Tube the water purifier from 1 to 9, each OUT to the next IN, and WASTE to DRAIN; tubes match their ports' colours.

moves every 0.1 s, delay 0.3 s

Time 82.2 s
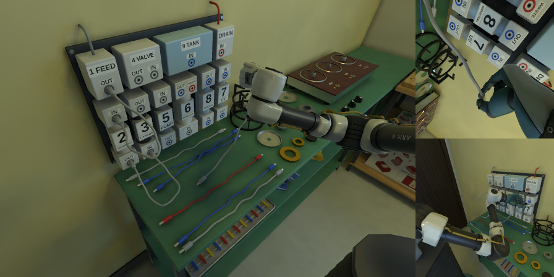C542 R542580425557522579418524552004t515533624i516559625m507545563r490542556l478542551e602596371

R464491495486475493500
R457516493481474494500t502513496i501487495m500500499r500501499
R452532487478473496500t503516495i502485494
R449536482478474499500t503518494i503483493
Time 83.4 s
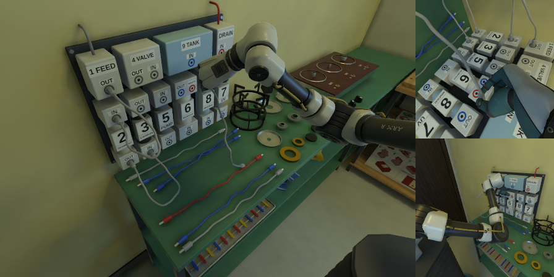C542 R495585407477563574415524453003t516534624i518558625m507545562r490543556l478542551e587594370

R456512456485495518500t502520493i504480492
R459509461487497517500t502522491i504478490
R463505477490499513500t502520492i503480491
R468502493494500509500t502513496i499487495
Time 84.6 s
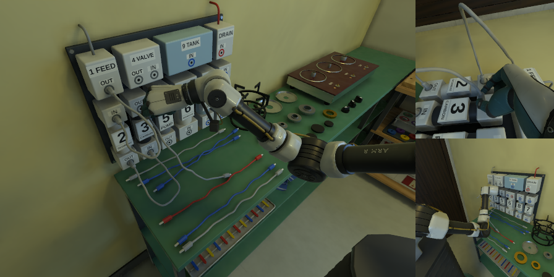C542 R454596383436566541427466441004t516533624i516559625m507545562r490543556l478542551e565607349

hold
hold
hold
R500497501500498500500
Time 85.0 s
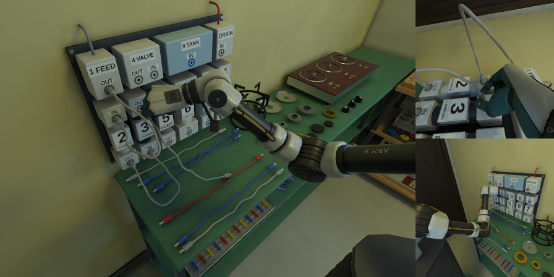C542 R454595382436565541427466441004t516533624i516559625m507545562r490543556l478542551e565607349

R499497504499496500500
R498497505
R498498504
R497498504
R497497504
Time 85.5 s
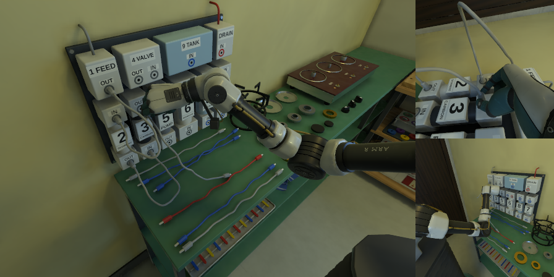C542 R453595384435566538429466439004t516533624i516559625m507545562r490543556l478542551e565605351

R498497502
hold
Rt500512496i501488495
R500498499t500510497i501489496
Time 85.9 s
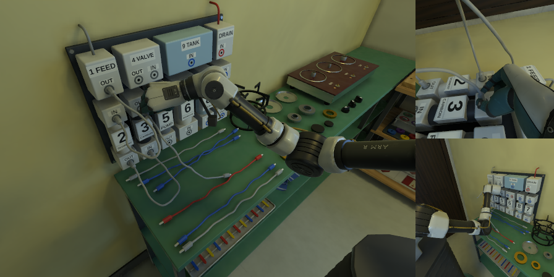C542 R452595386435566538429466438004t517533624i516559625m507545562r490543556l478542551e564604352

hold
Rt500511497
R500498499t500516495i502485495m500500501
R498498501t501525490i504477490r500500501
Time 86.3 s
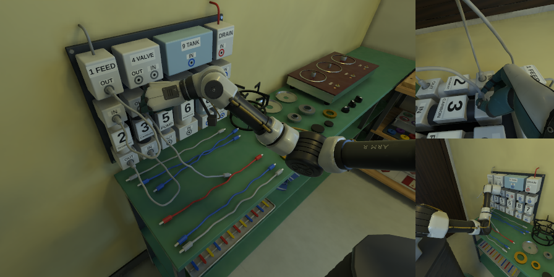C542 R452595386435566538429466439004t517533624i516559625m507545562r490543556l478542551e563603351

R496498503t502530487i506472486
R496498505t502533484i506469483
R496498506t502535482i506466480r500500499
hold
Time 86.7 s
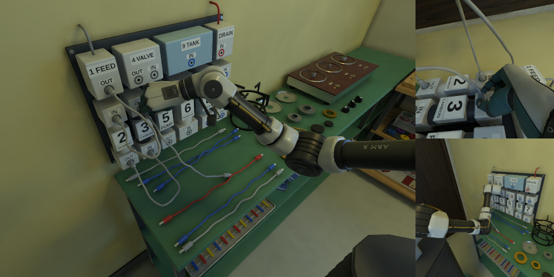C542 R451595386435566538429466439003t518534624i517558625m507545563r490543556l478542551e563603351

hold
Rm500500499
hold
Rt500533484i507467482
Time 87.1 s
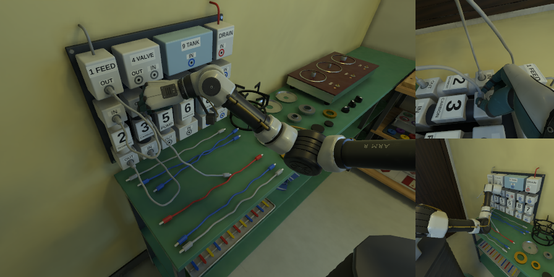C542 R451595387435566537429465438002t519534624i516558625m507545563r490543556l478542551e562602352

R499499501t499517494i503483493
R500499499t500499500i500501500m500500501
R503499496t500498500i500502500
R505499493t500496500i499504500
R508498490500501500500t500497500i499504500
R511497487i500503500
R510498489500501500500t500498500m500499501r500499501l500499501
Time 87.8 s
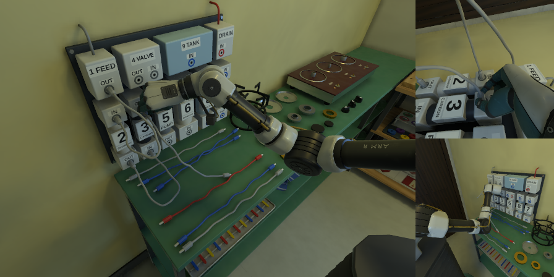C542 R451595386435566538429466439006t518532624i516561625m507545563r490543556l478542551e563603351

R505498494t498499500i500501500m500500502r500499502
Rm500498505r500498506l500498505
Rt497499500i499501500m499499508r500499504l500499504
Rl501498504
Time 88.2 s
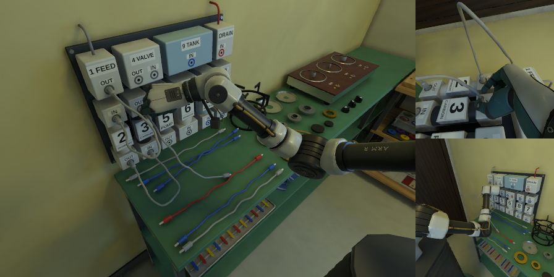C542 R454595383436566539428466439010t518529624i516564625m507545563r490543556l478542551e566606351

R501498498t499504500i500496500m500500506r500499505l501499505
R501500498500500499500
R500501498i501495500
Rt500503500i501495500
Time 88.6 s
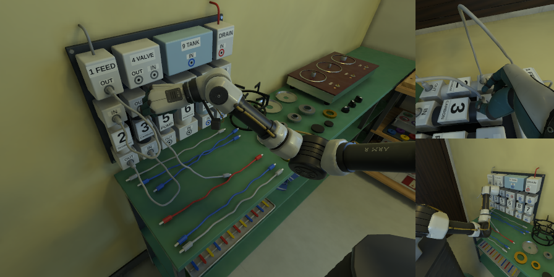C542 R454595383436566539428465440011t515528624i515565625m506543571r490541561l478539556e566606351

R500499499t500503500
R500498500i500495500
R500498500t499503500i500495500
R499497502t499503500i500495500
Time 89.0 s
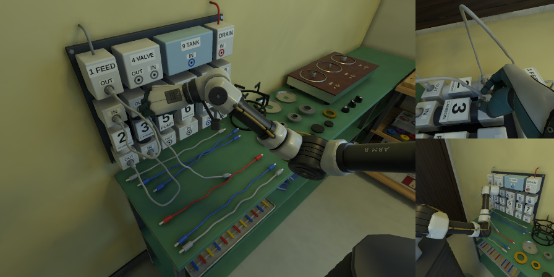C542 R454596383436567539428466440004t515533624i516560625m507543574r490540566l479539560e566606350

R498497504t500504501i501495500
R497496506t500504500i501495499
R496496508t499505500i501494499
R494496511t498509497i501489496m500500499l500500499
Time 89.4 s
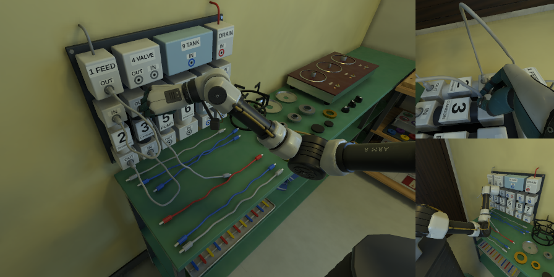C542 R454596383436567538428466440000t515536624i516554626m507543574r490540566l479539560e565605351

R493497513m500500498r500501499l500501498
R492498514t498510496i502489496r500501498
R492499513t498511497m500500498
hold
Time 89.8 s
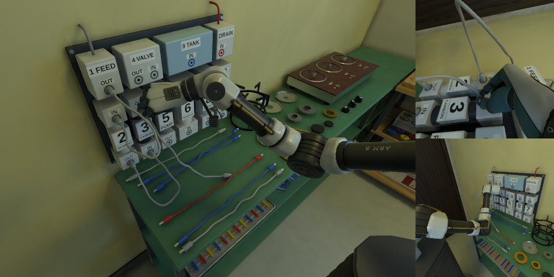C542 R453595385436567538428466439000t518536625i516553626m507543574r490540566l479539559e563603352

Rl500500499
hold
hold
R497501508
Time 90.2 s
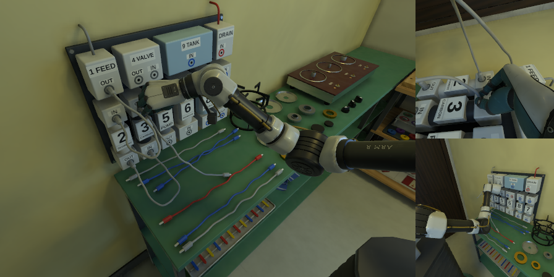C542 R452594385436568537428466439000t519535625i518552626m507543572r490541564l479540558e562602352

R499501504t496507498i499497499l501500501
R501501501t496498499i499507500m500500502r500500502
R503501498t496493499i498513500m499500503l500500502
R503499496t496492499i498513498
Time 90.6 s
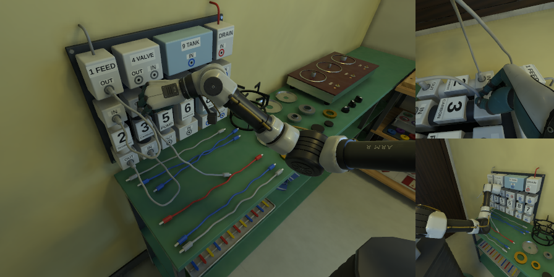C542 R452594385436567537428466440000t519535625i518552626m507543571r490541564l478540557e563603352

R504496494i498511498
R508487492t500498500i499504499l500499501
R513481492i499500501
R515478493
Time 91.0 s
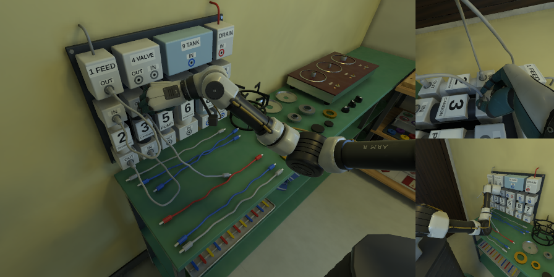C542 R453595386437567539428466440010t515529624i516564625m506543574r490541565l478540559e564604351

R515479494499501499500
R519484495497504498500
R524492496494509496500i500499500
R529507499490516493500
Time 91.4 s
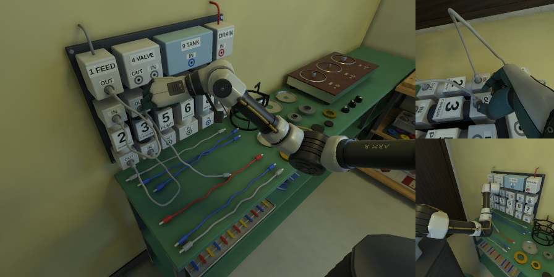C542 R457590383436567539428466440012t515528624i515567626m506543574r490541566l478539560e567604353

R531522502487523491500
R534535503485528491500
R536540503484531492500
R539543503483533492500
